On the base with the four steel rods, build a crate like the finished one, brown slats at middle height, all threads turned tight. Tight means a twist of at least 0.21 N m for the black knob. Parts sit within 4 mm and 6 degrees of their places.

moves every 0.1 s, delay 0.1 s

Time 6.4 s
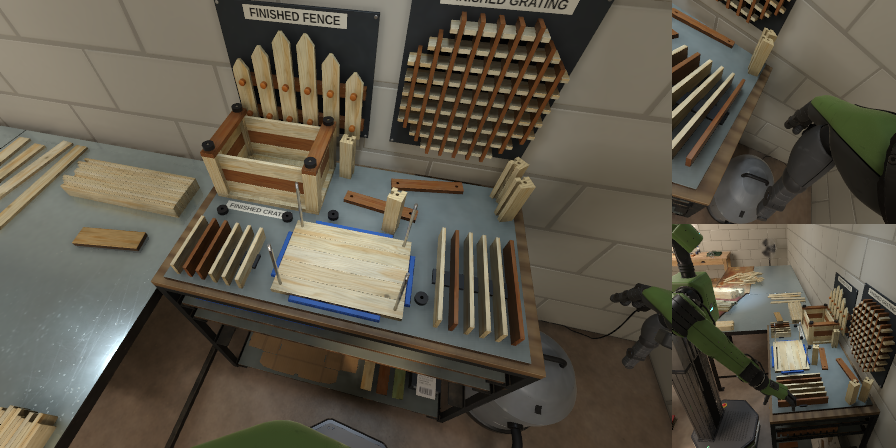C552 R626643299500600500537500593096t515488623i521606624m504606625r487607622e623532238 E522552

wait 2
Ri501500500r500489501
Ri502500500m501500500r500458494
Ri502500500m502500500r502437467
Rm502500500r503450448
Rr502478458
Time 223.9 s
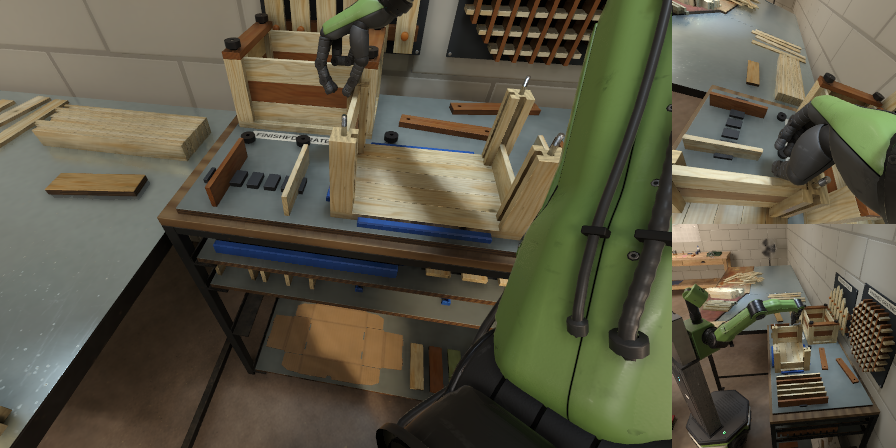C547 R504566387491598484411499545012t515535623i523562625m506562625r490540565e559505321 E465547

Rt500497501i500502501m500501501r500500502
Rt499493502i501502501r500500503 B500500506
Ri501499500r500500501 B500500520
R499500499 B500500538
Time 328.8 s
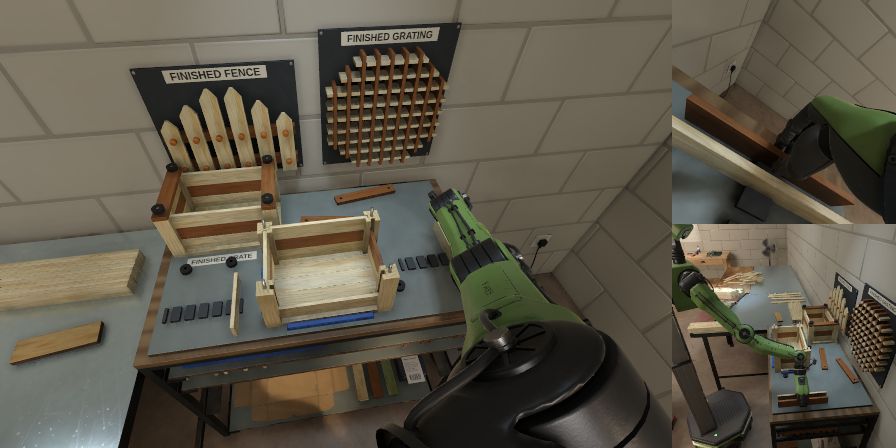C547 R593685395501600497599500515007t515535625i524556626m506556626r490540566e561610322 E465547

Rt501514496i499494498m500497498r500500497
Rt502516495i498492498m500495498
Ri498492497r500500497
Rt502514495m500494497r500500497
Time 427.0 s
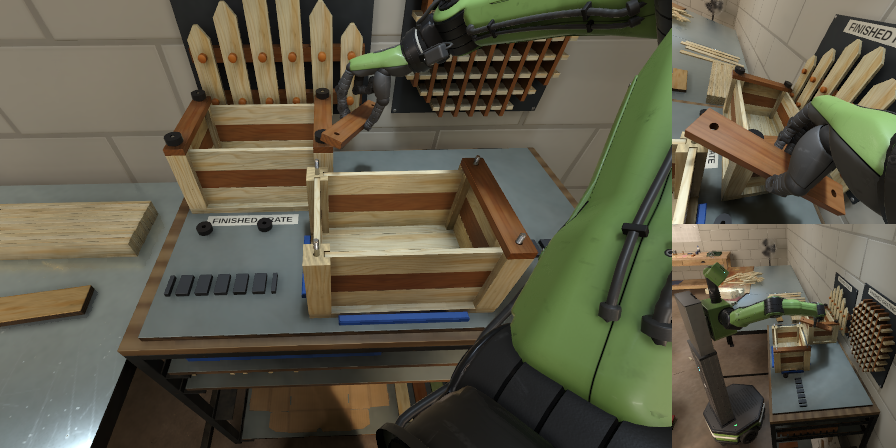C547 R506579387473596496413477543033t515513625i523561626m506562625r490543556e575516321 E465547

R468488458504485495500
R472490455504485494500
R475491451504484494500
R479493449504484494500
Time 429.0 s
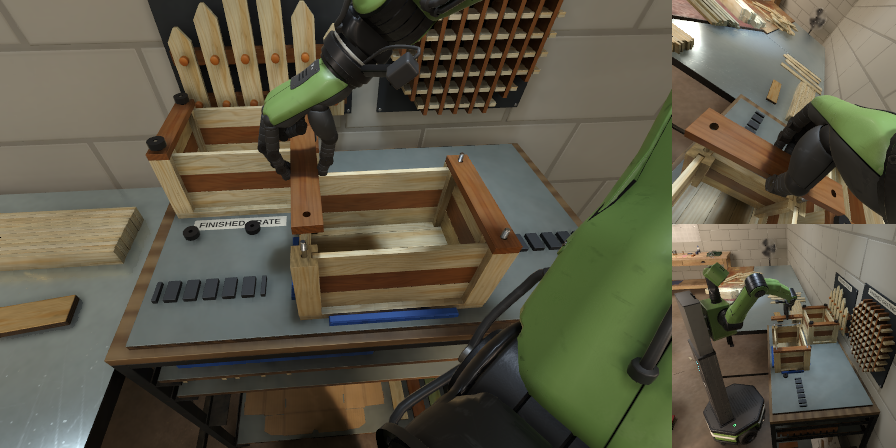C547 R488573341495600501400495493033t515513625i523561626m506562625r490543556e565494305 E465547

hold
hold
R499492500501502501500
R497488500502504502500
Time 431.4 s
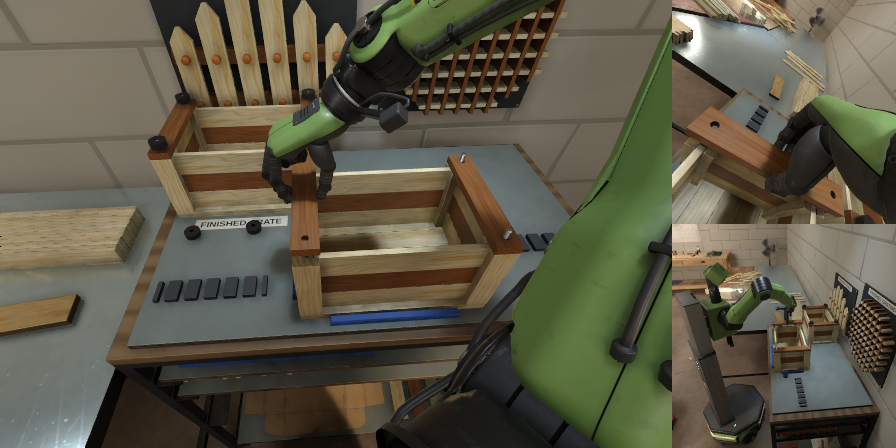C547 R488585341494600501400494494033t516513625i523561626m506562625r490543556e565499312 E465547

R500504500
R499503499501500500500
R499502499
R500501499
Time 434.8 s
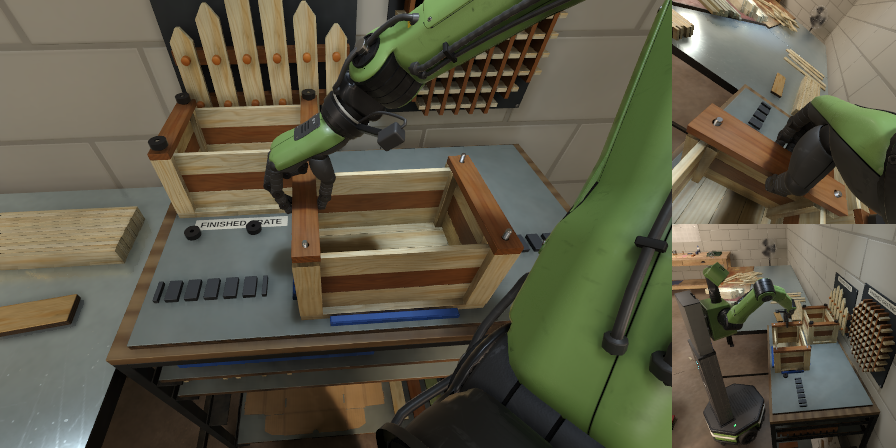C547 R488590341494600500400494494033t515514625i524561626m506562626r490543556e565501314 E465547

R500499500501500500500
hold
hold
R500500500
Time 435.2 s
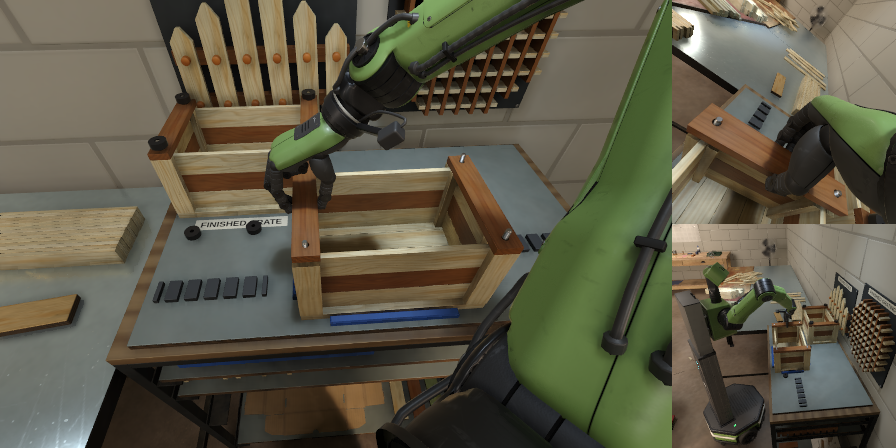C547 R488589341494600501400494494033t516514625i524561626m506563626r490543556e565501314 E465547

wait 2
R500503499
R500505500501499501500
R500506500
R500505500501500500500
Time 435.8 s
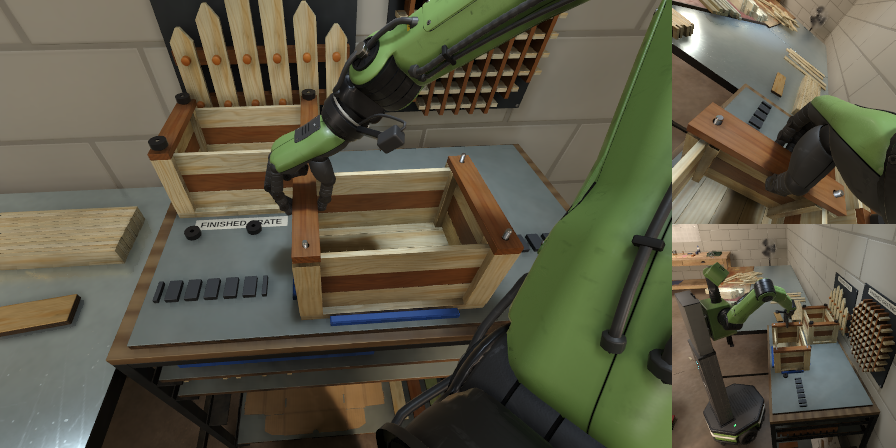C547 R488591341493600502400493493033t516514625i524561626m506563626r490543556e565502315 E465547

R500503499
Rt501512499i498491497m500497499
Rt500504500i499497499m500499500
R500501500t500499500i500501500m500501500
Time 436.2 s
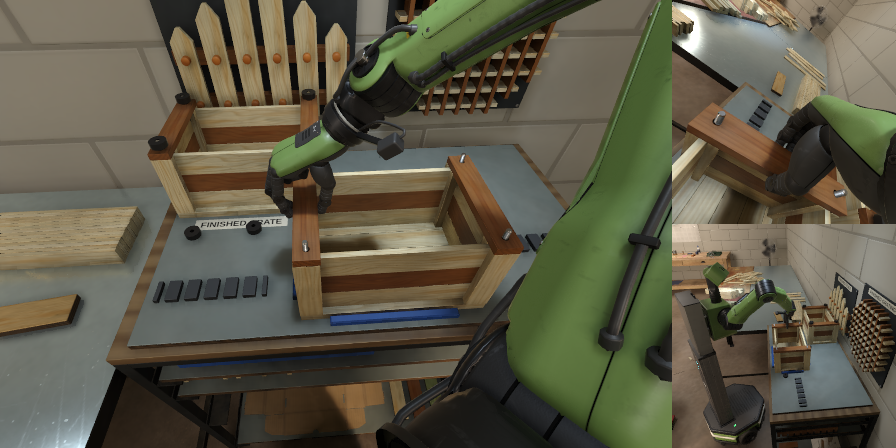C547 R488592341493600502400493494034t516513625i524561626m506563626r490543556e565502315 E465547

Rt500498500i500502500m500502500
Rt500497500i500503500m500503500
Rt500496500i500504500m500505500
Rt500491499i500519499m500517499r500498504
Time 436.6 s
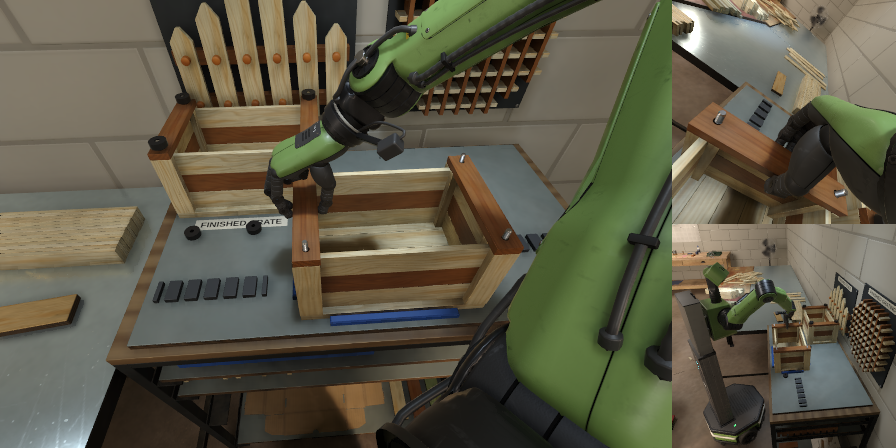C547 R488592341493600502400493494039t515511625i524564626m506565626r490543556e565502315 E465547

Ri500519499m500518499r500499505
Rt500498500r500499505
Rt500504500i500505500r500499505
Rt500506500r500499505
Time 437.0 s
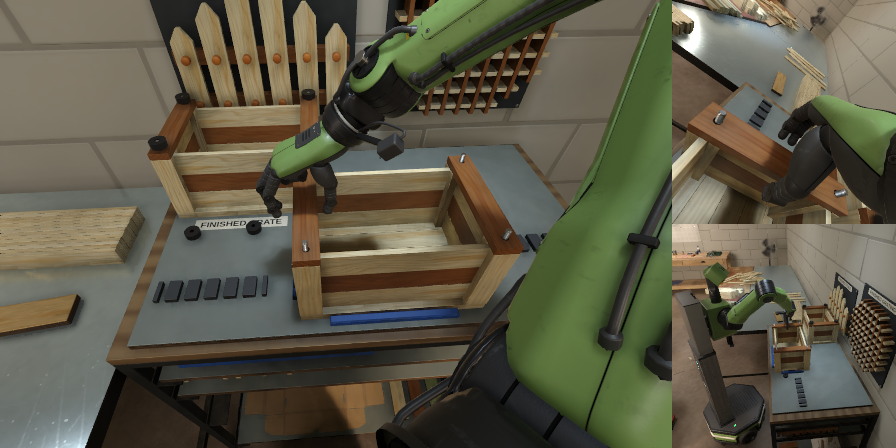C547 R488592341493600502400493494064t515504624i524583625m506584625r490542561e565502315 E465547

Rr500499504
hold
hold
R500496500
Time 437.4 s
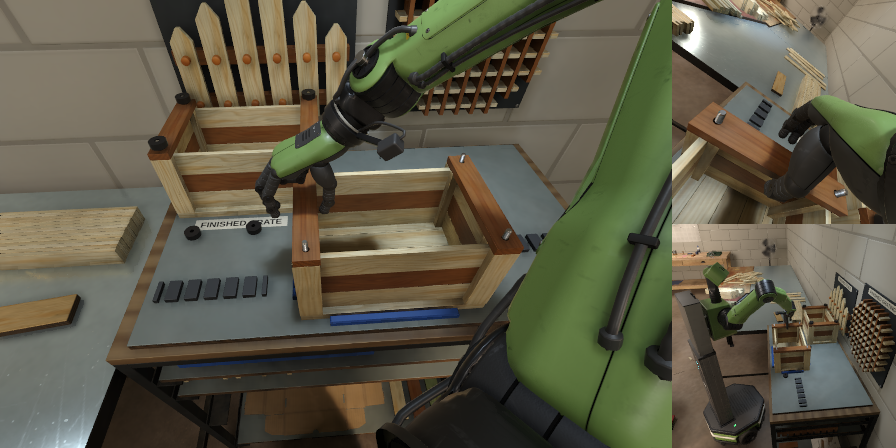C547 R488592341493600502400493494060t515509624i524584625m506584625r490540566e565502315 E465547

R500492500
R500490500
R500489500500500500500t500505500i500496500m500496500e501495495
R500485500i500495500m500495500e501497489
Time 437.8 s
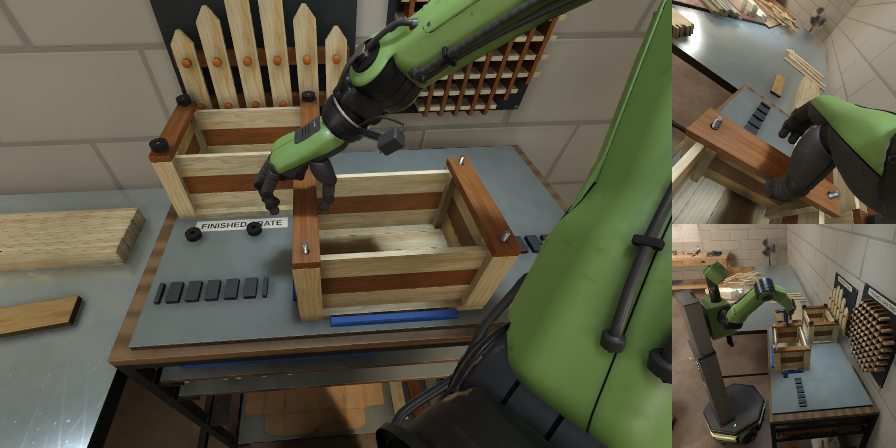C547 R488590341493600502400493493058t515510624i524583625m506584625r490540566e565501314 E465547

R500479502499500500500t500505500i500495500
R501474511499503501500i500499500m500499500
R502476520498506501500t500507500i499497500m500497500r500500498
R503484529498509501500t500501500i500499500m500499500r501500500
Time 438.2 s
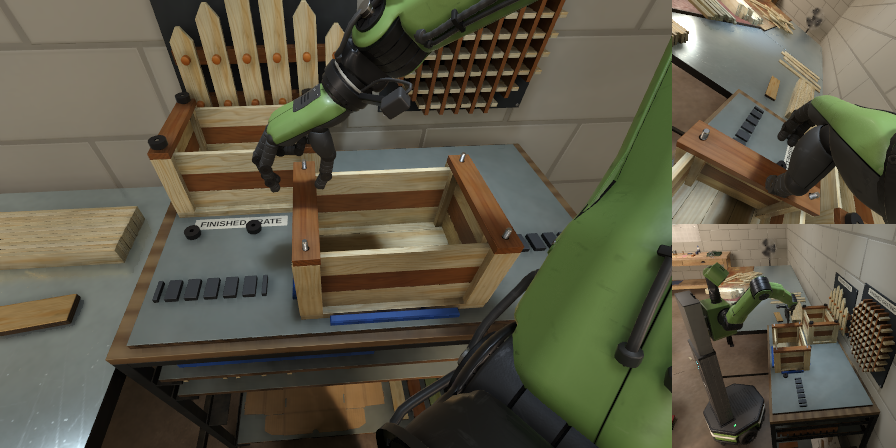C547 R488578346492600501400492498048t516516624i524579625m506579625r490540566e566498310 E465547

R503492532498509501500t500506500i500496500m500496500r500500499
R504497526498507501500t499498500i500501500m500500501r500500501
R503498518499505501500i500501500
R501499509m500501500
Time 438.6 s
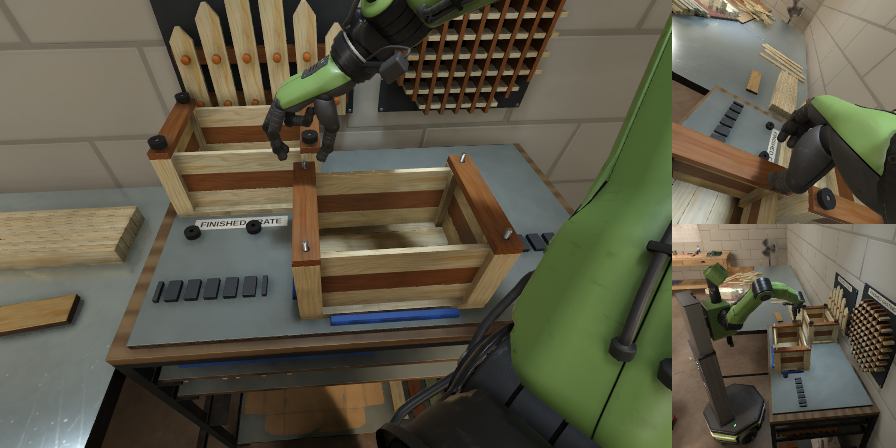C547 R490576357491600499401491509046t515517624i524578625m506578626r490540566e565500312 E465547

R500500502500501500500
hold
hold
hold
B500500507
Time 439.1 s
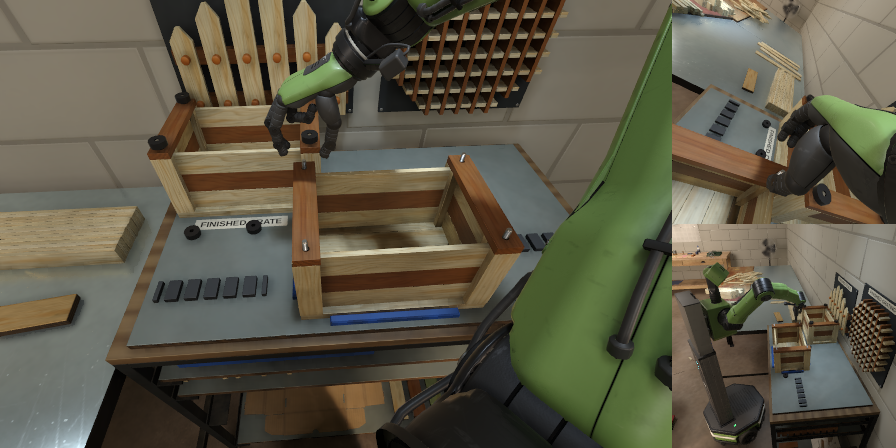C547 R490576357491600499401491510047t515516624i524578625m506578625r490540566e565500313 E465547

B500500521
B500500537
R498500500 B500500550
B500500560
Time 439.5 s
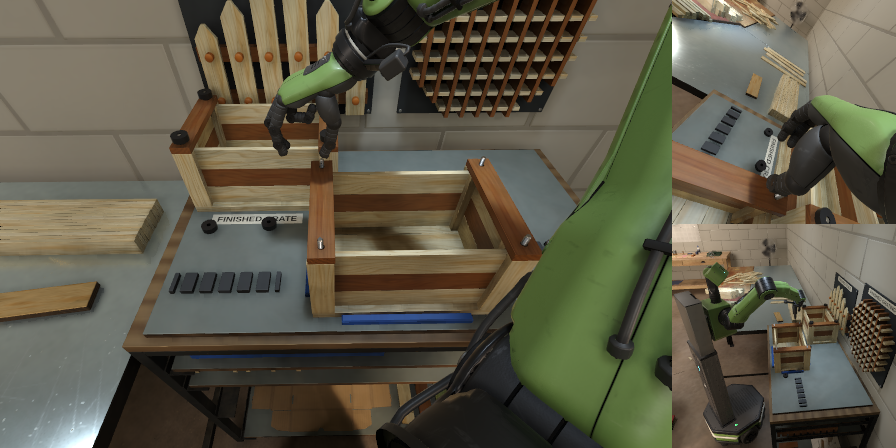C547 R490576357491600499401491510047t515516624i524578625m506578625r490540566e565500313 E465547

B500500568
B500500573
R499500499 B500500574
B500500571
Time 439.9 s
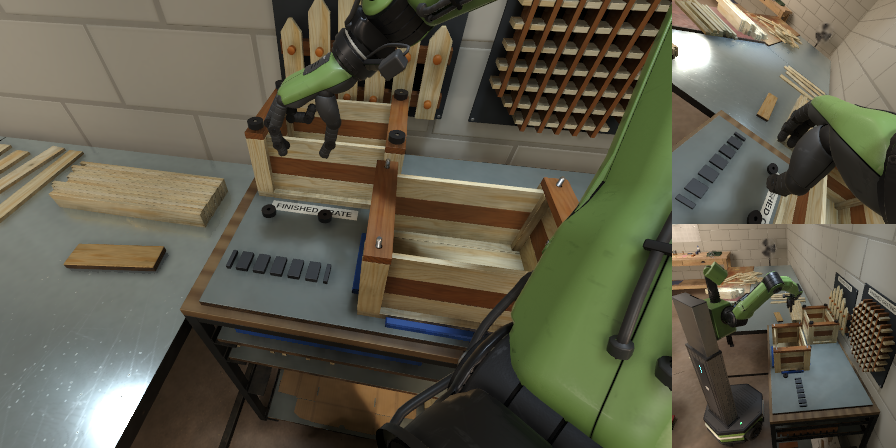C547 R490576357491600499401491510047t515516624i524578625m506578625r490540566e567500311 E465547

B500500566
B500500558
B500500547
B500500534
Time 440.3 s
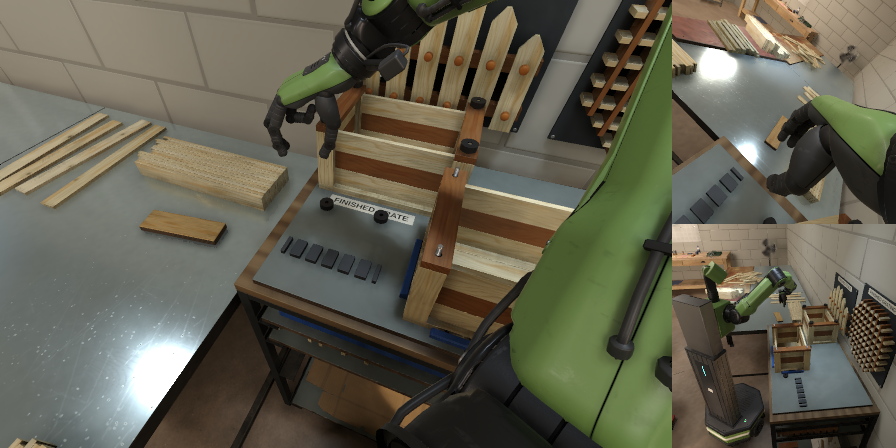C547 R490576357491600499401491510047t515516624i524578625m506578625r490540566e565499312 E465547

B500500519
R501499501
hold
hold
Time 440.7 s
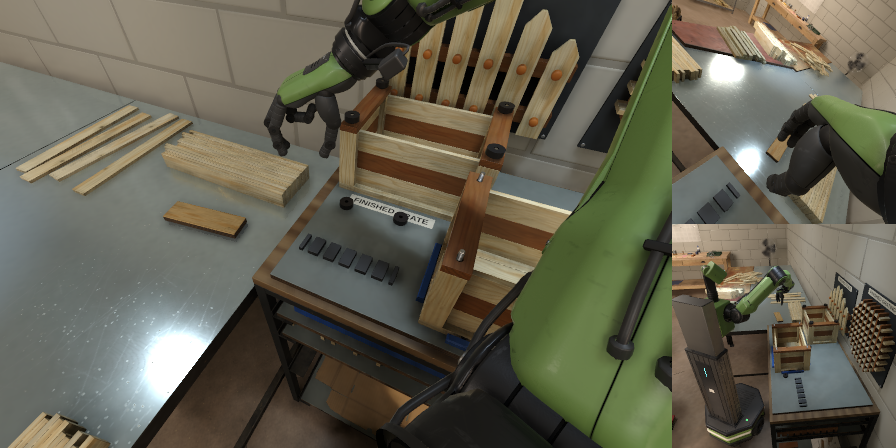C547 R490576357491600499401491510047t515516624i524578625m506578625r490540566e565500313 E465547

hold
hold
R501509498498500500500
R502519497496500501500
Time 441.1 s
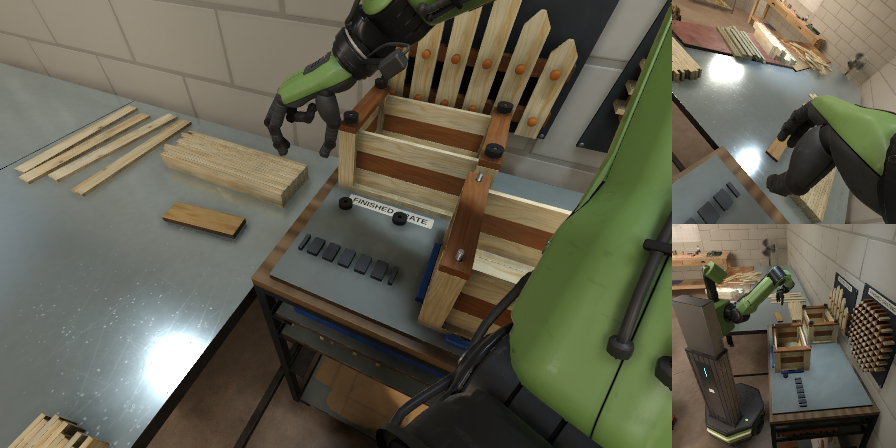C547 R490577357491600498401491510047t515516624i524578625m506578625r490540566e565500313 E465547

R504531499495501501500
R506540498494502501500
R504542485493498498500
R502538469493493495500
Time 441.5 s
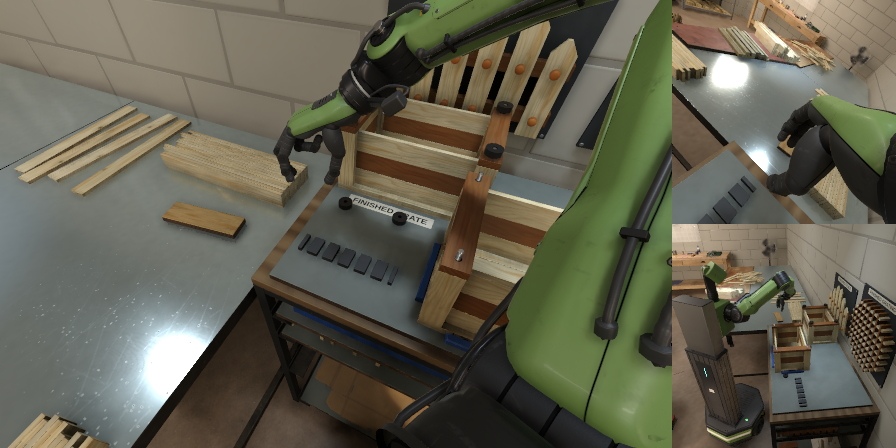C547 R492593354491599489401492511047t515516624i524578625m506578625r490540566e567508320 E465547

R501531458493489494500
R502527454492488494500
R505528456492489494500
R507528466493493496500
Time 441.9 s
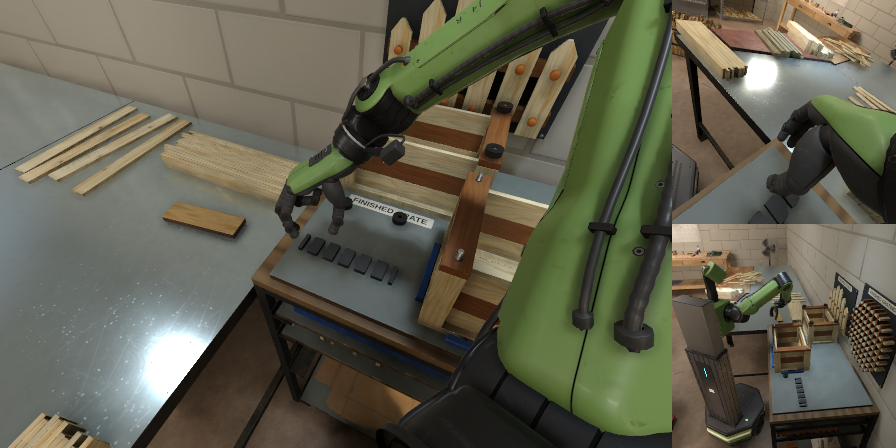C547 R493604337501598479400500497047t515516624i524578625m506578625r490540566e563509323 E465547

R505521499498502499500
R503513533504511502500
R504507551507515504500
R507504554508516504500
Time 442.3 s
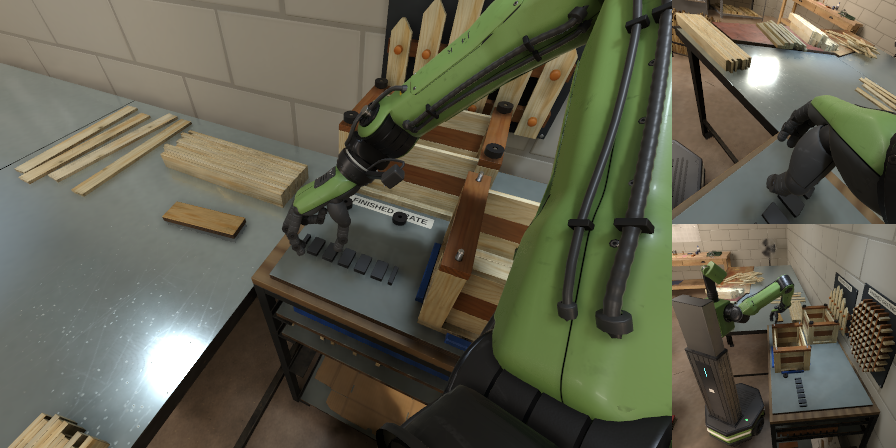C547 R495612341499598478400500503047t515516624i524578625m506578625r490540566e563514326 E465547

R509502554509517504500
R511502552509517503500
R514502551509517502500
R516503548509516502500
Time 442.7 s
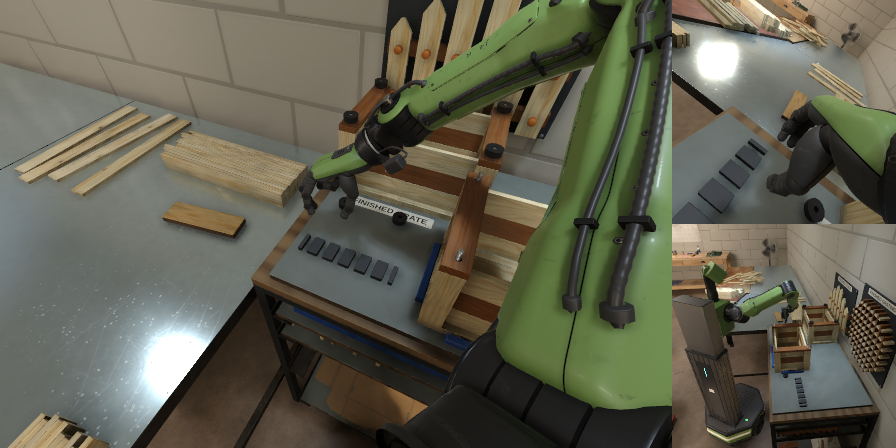C547 R500614367490599493405492530047t515516624i524578625m506578625r490540566e570522328 E465547

R517506542510516501500
R515509534509514499500
R511512523507511497500
R506512513505508496500
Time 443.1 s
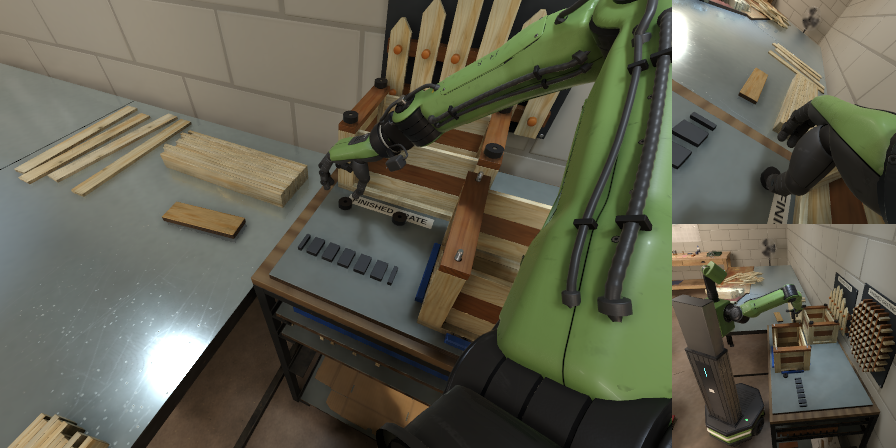C547 R506617382491599508413488547047t515516624i524578625m506578625r490540566e571526329 E465547

R502511505503505496500
R500508501502503497500
R500506500501502498500
R500505499501501498500
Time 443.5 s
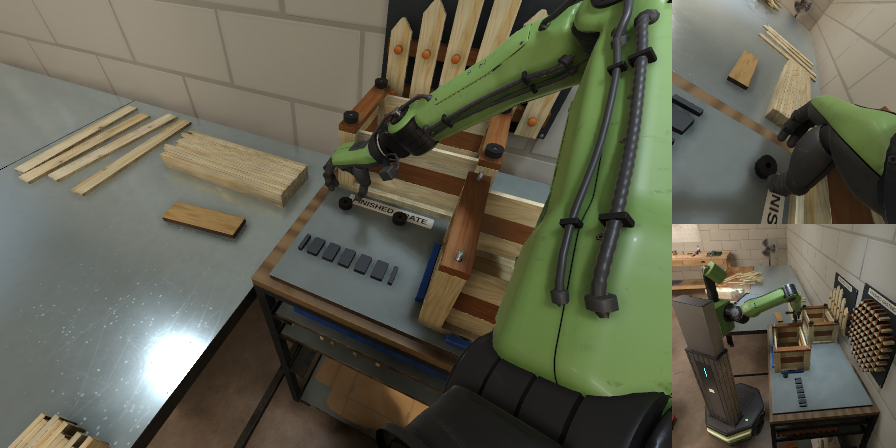C547 R507621384495599511415490552047t515516624i524578625m506578625r490540566e569526330 E465547

R499504499
hold
hold
hold
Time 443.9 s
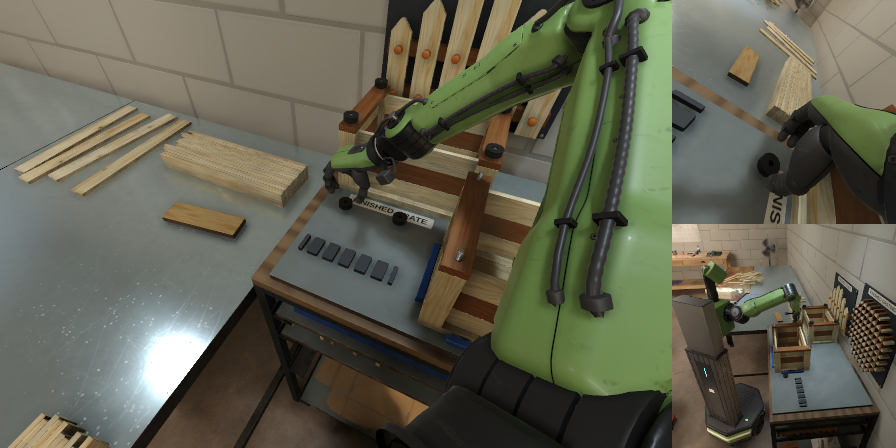C547 R507622384497599512415491552047t515516624i524578625m506578625r490540566e568526331 E465547

R499504500500501498500
R499508500500501496500
R499510500500501495500
R499511500500501495500
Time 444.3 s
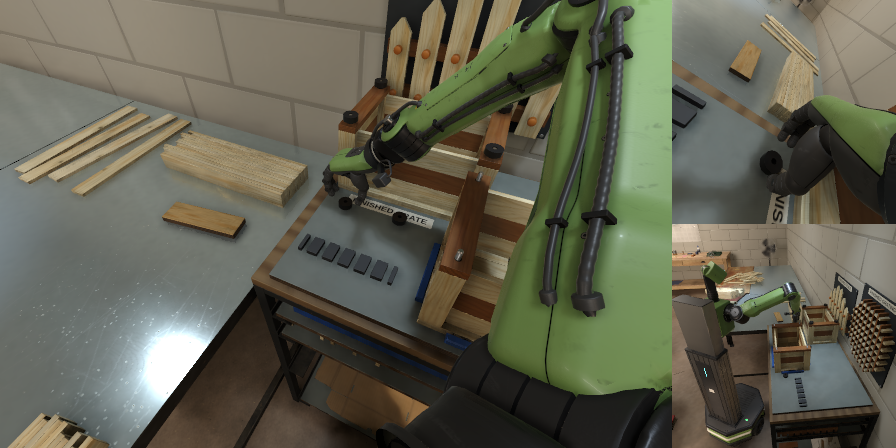C547 R507625384502599512415495553047t515516624i524578625m506578625r490540566e564525332 E465547

R499511499499501495500
R499510500499501496500
R499506500
hold
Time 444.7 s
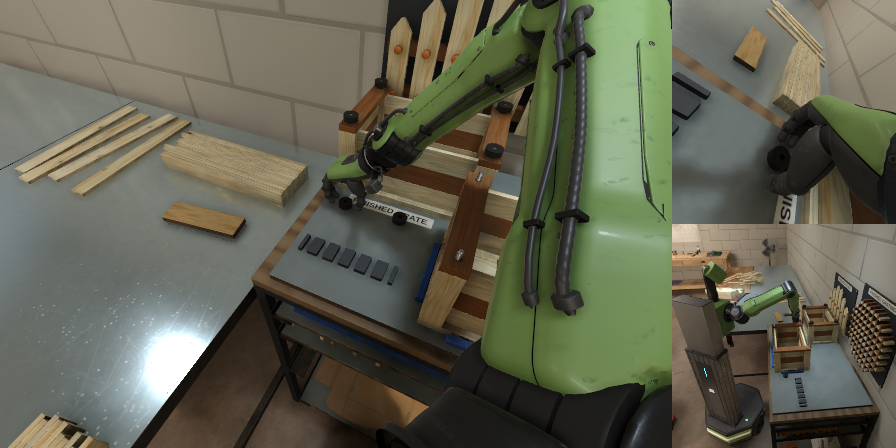C547 R507629384507599511416500554047t515516624i524578625m506578625r490540566e559525334 E465547

hold
Rt500504500i500496500m500496500
Rt500505500i500495500m500495500
Rt500505500i500495500m500495500
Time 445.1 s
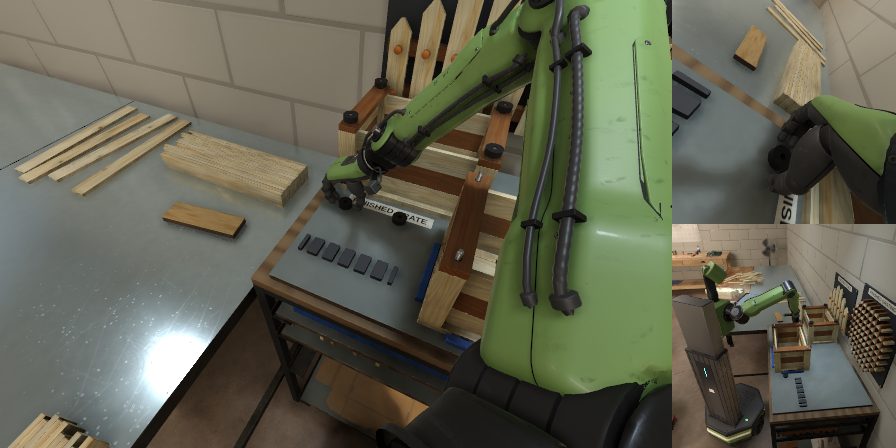C547 R507629384507599511416500554041t515518624i524575626m506575625r490540566e558525334 E465547

Rt500504500i500495500m500495500
Rt500504500i500495500m500495500
Ri500495500m500495500
Rt500504500i500495500m500495500
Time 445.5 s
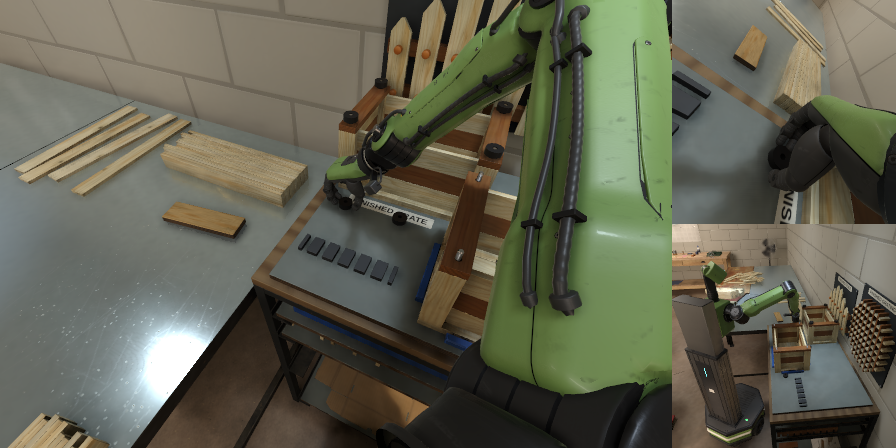C547 R507629384507599511416500554031t515523624i524569626m506569625r490540566e558525334 E465547

Rt500504500i500495500m500495500
Rt500504500i500494500m500495500
Rt500499500i500499500m500498500
Rt501505499i499498499m500499499
